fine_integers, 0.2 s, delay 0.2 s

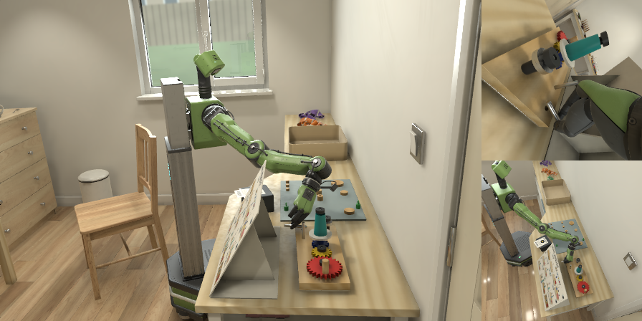R 202 -778 49, -48 23 -85, -43 -90 0, 0, tips 16 35 124, 16 55 126, 6 45 63, -11 43 56. Base. Camera -243 -1989 737, 21 92 -32, 97 -24 -6
20177,-77825,4924,-28391,6417,8137,0,1621,3529,12438,1604,5518,12604,649,4514,6255,-1070,4276,5571,0,0,0

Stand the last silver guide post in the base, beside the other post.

20193,-77778,7247,-28387,6414,8133,0,1740,4521,12140,1817,4476,12175,646,4489,6302,-1071,4232,5594,0,0,-2
